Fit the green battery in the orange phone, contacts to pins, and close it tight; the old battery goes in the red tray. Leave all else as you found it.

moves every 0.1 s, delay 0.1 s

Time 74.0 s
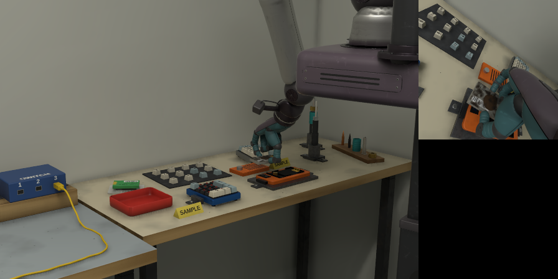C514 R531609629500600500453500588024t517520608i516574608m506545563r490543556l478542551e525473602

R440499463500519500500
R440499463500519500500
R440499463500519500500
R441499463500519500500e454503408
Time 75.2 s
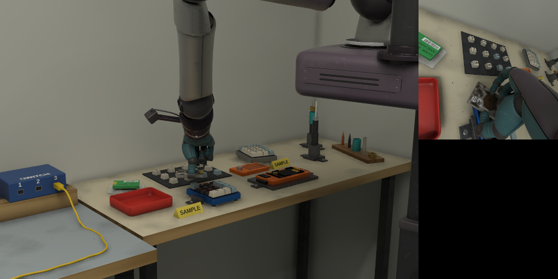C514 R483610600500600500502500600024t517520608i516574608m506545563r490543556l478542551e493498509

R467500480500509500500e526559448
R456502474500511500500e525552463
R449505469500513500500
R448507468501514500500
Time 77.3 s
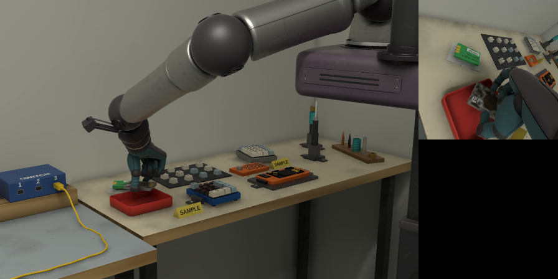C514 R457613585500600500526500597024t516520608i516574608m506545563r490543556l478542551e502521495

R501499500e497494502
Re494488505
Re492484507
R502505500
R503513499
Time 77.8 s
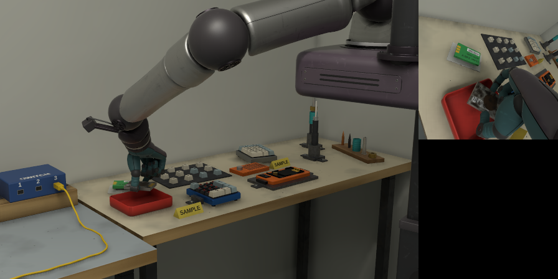C514 R457613585500600500526500597024t516520608i516574608m506545563r490543556l478542551e500518496

R504520499500499500500
R504524499e499512508
R503522499e497508510
R502518500t500520493i504480491e497505509
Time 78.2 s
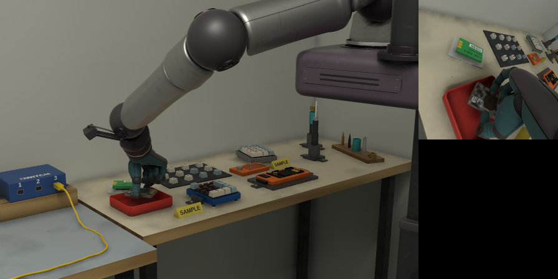C514 R457618585500600500525499597024t516520608i516574608m506545563r490543556l478542551e500519498

R501512500t500509497i502491497
Rt500499500i500501500
Rt500497500i499503500
R501500500t499495501i499505500
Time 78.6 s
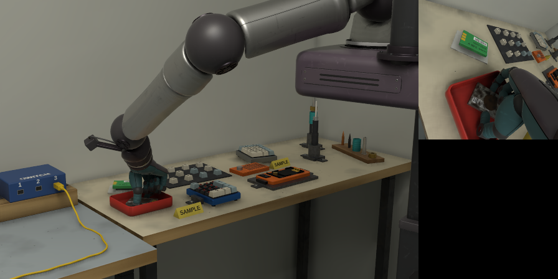C514 R458623585500600500525500597025t516520607i517574608m506545563r490543556l478542551e499521500

Rt498496501
hold
hold
Rt500498500
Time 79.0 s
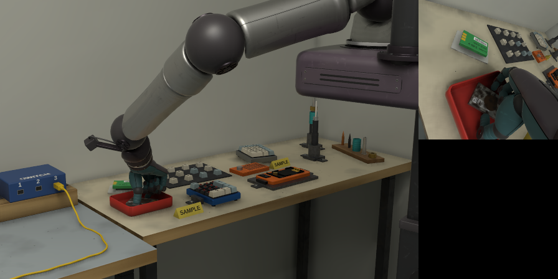C514 R457623585500600500525500597030t514516608i516579608m506545563r490543556l478542551e499521501

Ri500499500
R502498499t502498501m500499508r500497508l501497507
R502493499t502502500i500497499m500499511r500497509l501497508
R501486499t502500500i500500499m500499510r500498508
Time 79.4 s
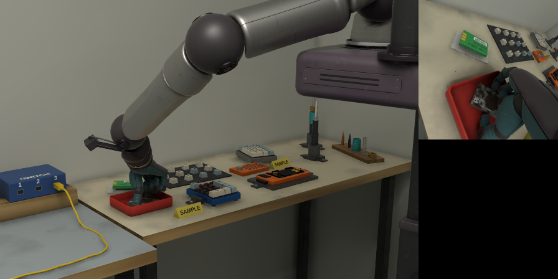C514 R458623585500600500525500597031t514515607i516578608m506544564r490542558l478541553e499521501

R501478500m500500505r500500504l500500502
R500474503t500498501i500502502l500500501
R498474507500498500500
R495475516500495500500
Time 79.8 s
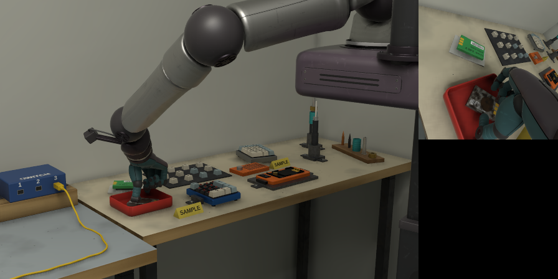C514 R457618585500600500525500597030t516516608i516578608m506543574r490540566l478539559e499516499

R491473527500491500500
R487476539500486500500
R482485550500482500500
R479497555500480500500
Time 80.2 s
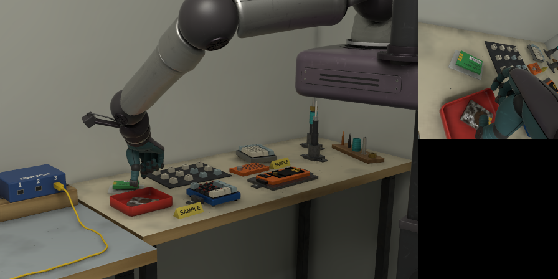C514 R455610592500600500517500599032t516515609i516579609m506543574r490540566l478539560e496510503

R477508555500483500500
R478513548500488501500
R481514537500492501500
R487511525
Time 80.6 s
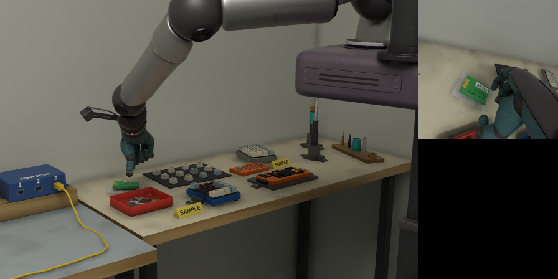C514 R447610609501600500498500600032t516515609i516579609m506543574r490540566l478539560e491509520

hold
R498502506
hold
hold
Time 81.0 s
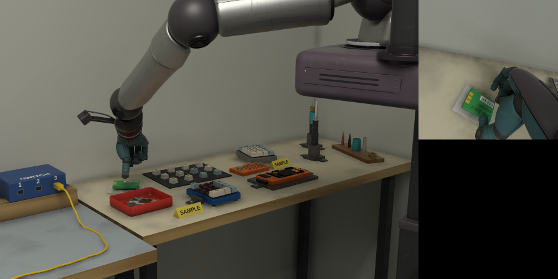C514 R444613615500600500494500600032t516515609i516579609m506543574r490540566l478539560e490512527

hold
R502504500
R503509500
R503514500
R503515500
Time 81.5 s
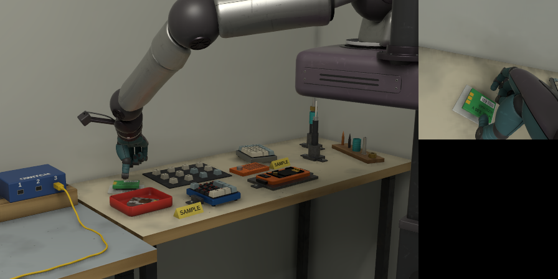C514 R444614615500600500494500600032t516515609i516579609m506543574r490540566l478539560e491513527

R502515500
R502513500t500504498i500496499e503516502
R501509500
R502505500t500504498
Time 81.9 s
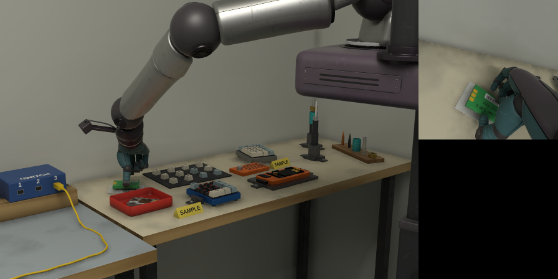C514 R444620615500600500494500600029t516516608i516577609m506543574r490540566l478539560e492518528

R501502499t501504499i501494499
Rt501500500
Rt500502500i500497499
Rt500509498i501492497m500500498r500500498l501501498
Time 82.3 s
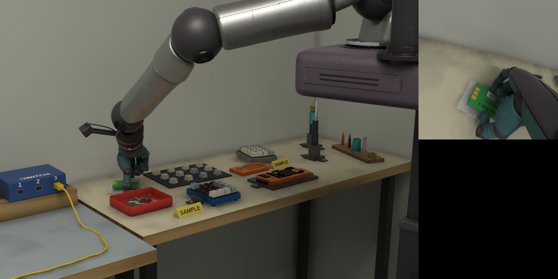C514 R444621615500600500494500600025t516518606i516573608m506543574r490540566l478539560e492519528

Rt501516496i503486494m500500497r500500497
Rt502518495i503484493m500500497l501500497
Ri503483493m500500497r500500497l501500497
Rm500500497r500500497
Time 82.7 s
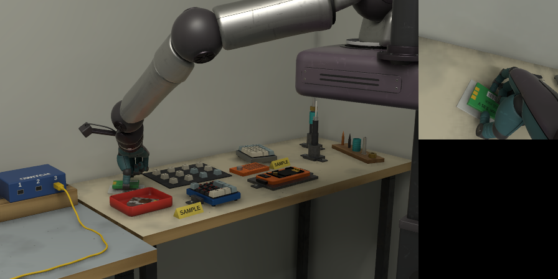C514 R444621615500600500494500600024t516520607i517573608m506543571r490540563l479539557e492519528

Rt501518494m500500497r500500497l500500498
R501499500m500500497r500500497l500500498
R501495500
R502489501m500500497r500501497l500501498
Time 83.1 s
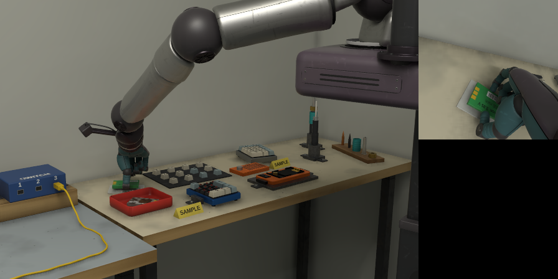C514 R444621615500600500494500600024t516520607i517573608m506544567r490540559l479540554e492519528

R502482501
R502477500m500500497r500501498l500501498
R501479500
hold
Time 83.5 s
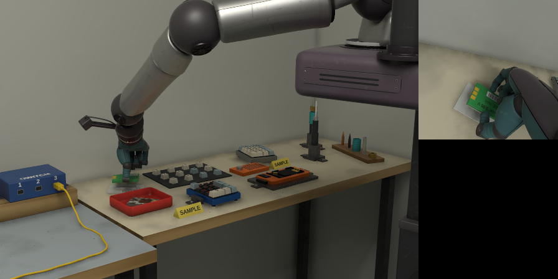C514 R444616615500600500494500600024t516520607i517573608m506544564r490541557l478541552e491515527

Rm500501499r500501499l500501499
hold
hold
R511496502500506500500m500501500r499501499
R522493505500514500500
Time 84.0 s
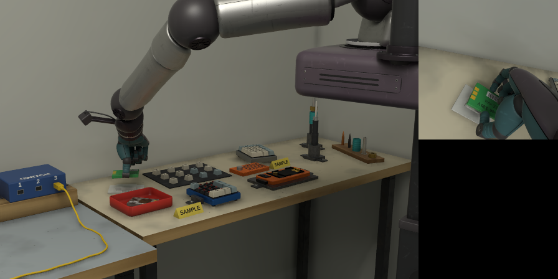C514 R444614615500600500494500600024t516520607i517573608m506545563r490542556l478542551e491513526

R540490509499525500500
R553489513499534501500
R565489516498540501500
R571489517498545501500e499499508
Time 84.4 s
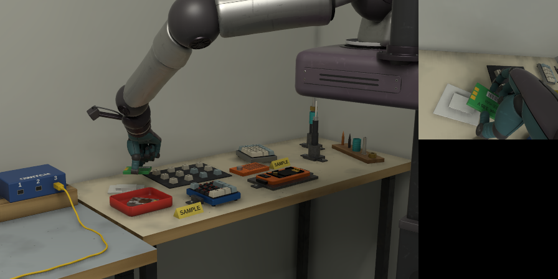C514 R456611618499600499521501598024t516520607i517573608m506545563r490543556l478542551e491512525

R574491518497550501500e498500519
R575493518497555501500e499501526
R576495518497557502500e498500537
R577497518497557502500e500499542
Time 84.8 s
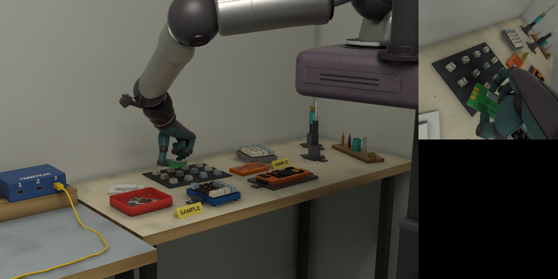C514 R476609623497600497563504577024t516520607i517573608m506545563r490543556l478542551e490511529

R577498518498556503500
R577499518498556503500
R576500517499558503500
R573500516499558503500e511497563
